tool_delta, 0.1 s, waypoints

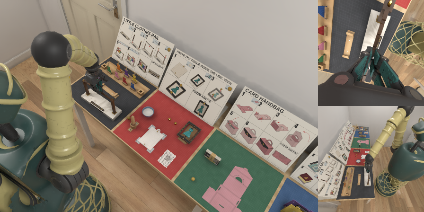R -302 1154 903, 0 100 0, -60 0 -80, 7. Base. Camera 1310, 3 82 57, 100 -4 0

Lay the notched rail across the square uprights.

R500501503500500501493 B500500500
